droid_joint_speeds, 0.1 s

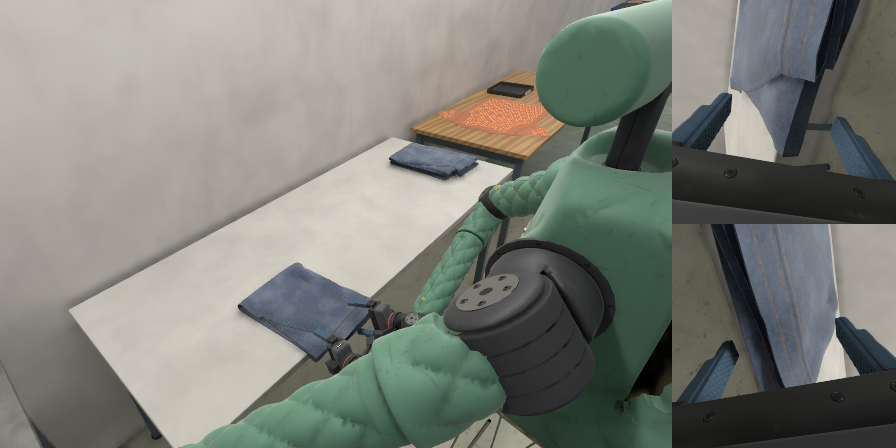R joints 47 40 -107 119 -36 -80 17, 576 -63 18, 93 13 -34, 34 0 94, 99. L joints 51 41 -112 119 -36 -80 22, 577 87 16, 93 -14 -34, -34 0 -94, 100. Torso joints 829. Base. Camera 14 599 955, 57 -60 -56, -74 -67 -5

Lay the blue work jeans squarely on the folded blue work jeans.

[0.11, -0.03, -0.05, -0.06, 0.08, 0.03, 0.05, 0.10, 0.04, -0.01, 0.03, -0.06, 0.05, 0.07, 0.01, 0.09, -0.003, 0.000, 0.000, 0.00]
